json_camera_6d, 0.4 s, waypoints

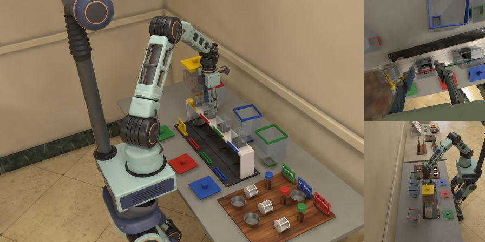R 131 -73 1849, 7 82 57, 44 49 -76, 60. Base. Camera 1945, -8 -82 -57
{"arm": {"position": [0.131, -0.073, 1.849], "rotation": [0.898, -0.297, 0.325, 0.435, 0.488, -0.757], "gripper": 0.060}, "base": [0.000, 0.000, 0.000]}

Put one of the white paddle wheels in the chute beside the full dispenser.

{"arm": {"position": [0.130, -0.079, 1.845], "rotation": [0.898, -0.296, 0.326, 0.436, 0.489, -0.755], "gripper": 0.070}, "base": [0.000, 0.000, 0.000]}
